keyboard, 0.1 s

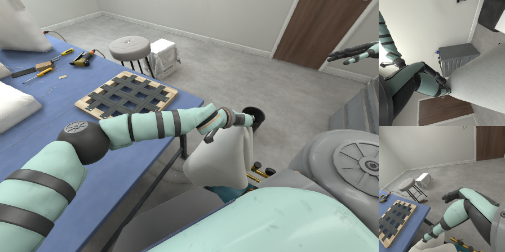R 436 209 408, -86 47 18, 35 29 89, 81, tips 13 -10 103, 18 89 104, 3 90 105. L 198 401 345, 35 61 71, -94 19 30, 0, tips 14 -30 106, 18 -41 105, 3 -43 106. Head -25 52. Camera 732, 0 79 61, 100 0 0

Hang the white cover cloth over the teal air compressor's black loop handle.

L> f10
